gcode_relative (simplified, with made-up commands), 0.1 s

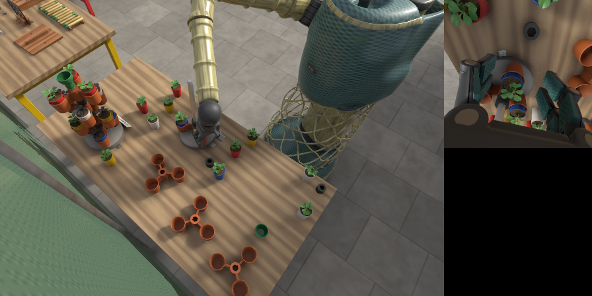R 739 33 176, 1 -21 -98, 100 1 0, 74. Base. Camera 958 609 1129, -23 -45 -86, -89 46 0

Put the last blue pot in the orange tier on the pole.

G91 G1 X1.1 Y20.9 Z-7.2 A2.2 B-0.2 C-2.5 S74.3
